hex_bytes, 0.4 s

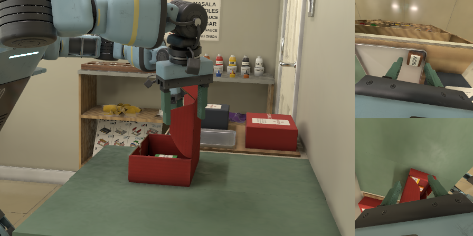R 23 212 1042, 4 99 17, -91 10 -40, 70. L 16 342 1600, 16 99 -5, 27 0 96, 57. Base. Camera 1192, 1 20 98, 100 -4 0

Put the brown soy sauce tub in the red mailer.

8008008008008008005C580B80588B7FB80980086E800800800
